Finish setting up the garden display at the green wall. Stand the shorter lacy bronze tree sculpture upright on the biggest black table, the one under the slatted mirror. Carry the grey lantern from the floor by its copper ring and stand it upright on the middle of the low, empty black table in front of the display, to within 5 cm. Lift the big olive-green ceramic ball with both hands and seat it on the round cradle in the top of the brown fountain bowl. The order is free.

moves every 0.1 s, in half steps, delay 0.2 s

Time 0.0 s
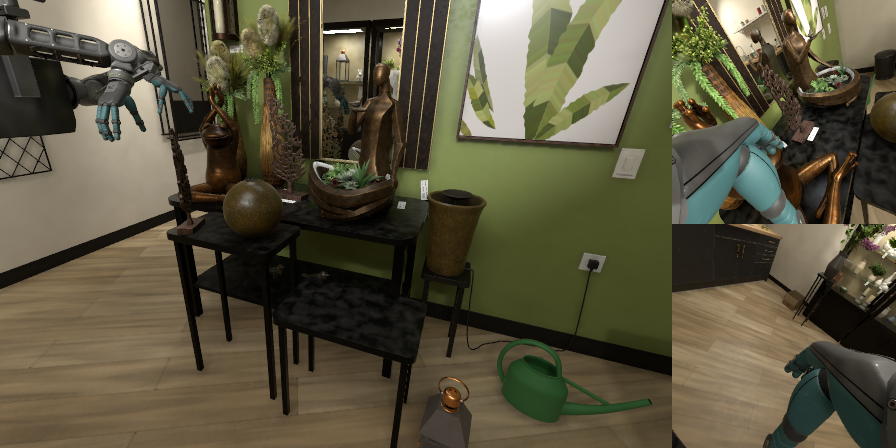C521 R349527491512599509488510401096t515488623i521606624m504606625r487607622e265469471 L333515599511599487412504453096t515512623i521394624m504394625r487393622e271468678

hold
R500496500 L500494500
R500482500e500482500 L500482500e500482500
R500464500e500464500 L500466500e500464500
R500452500e500454500 L500452500e500454500
R500448500e500454502 L500446500e498452500
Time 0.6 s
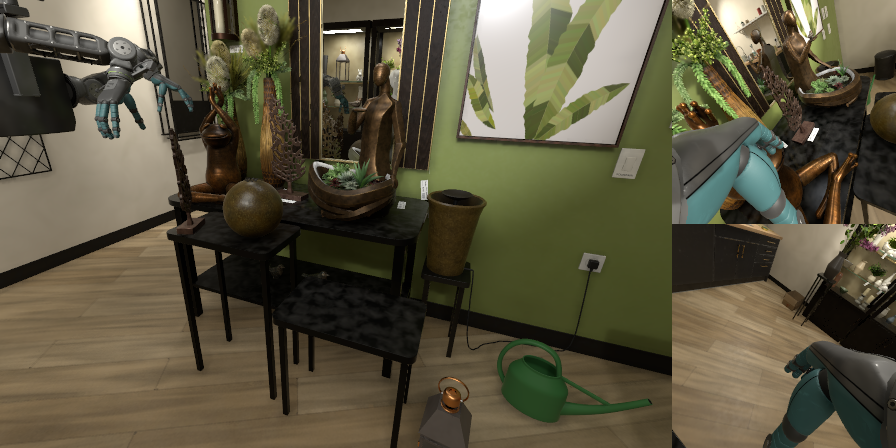C521 R349523491512599509488510401096t515488623i521606624m504606625r487607622e264465471 L333511599511599487412504453096t515512623i521394624m504394625r487393622e271464678

R500450500e500454502 L500450500e498454500
R500456500e500456500 L500458500e500456500
R500460500e500458500 L500460500e500458500
R500462500e500460500 L500460500e500460500
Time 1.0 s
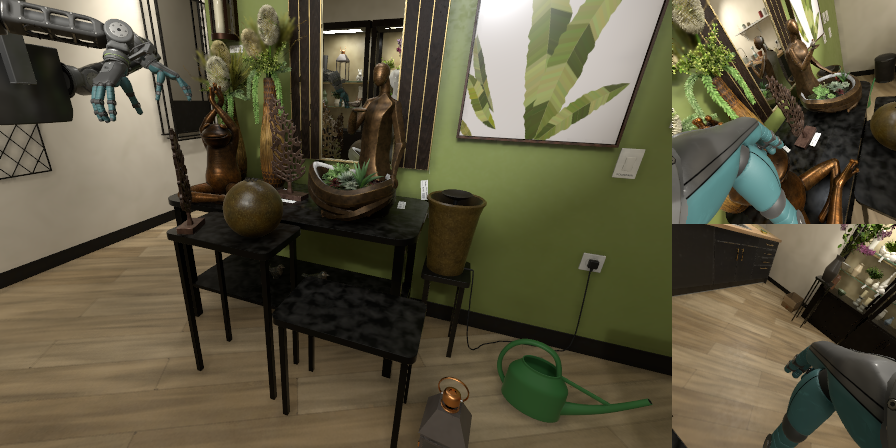C521 R349511491512599509488510401096t515488623i521606624m504606625r487607622e264456471 L333499599511599487412504453096t515512623i521394624m504394625r487393622e271454678

R500470500e502464498 L500470500e502464500
Re502478498 L500486500e504478501
hold
hold
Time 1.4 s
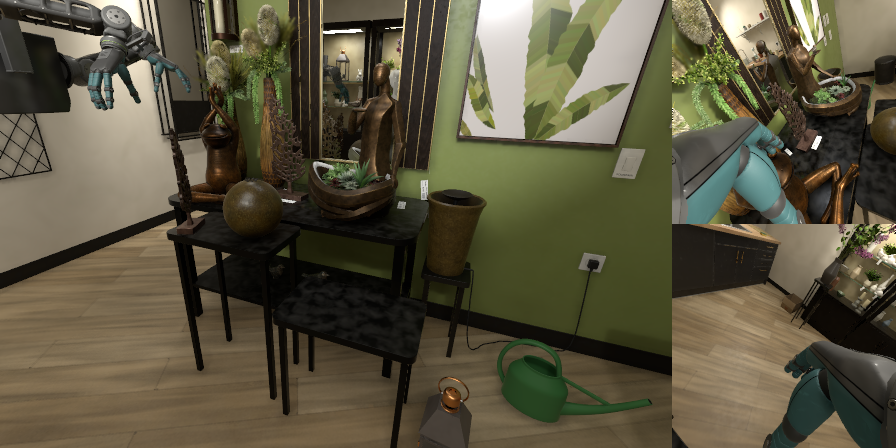C521 R349506491512599509488511401096t515488623i521606624m504606625r487607622e265448471 L333494599511599487412504453096t515512623i521394624m504394625r487393622e271447678

hold
hold
R492498501502506502500t500505501i500495501m500494500r500494500 L509500491490502498500
R480500501504510503500t500512501i500488501m500488500r500488500 L517502482481504495500
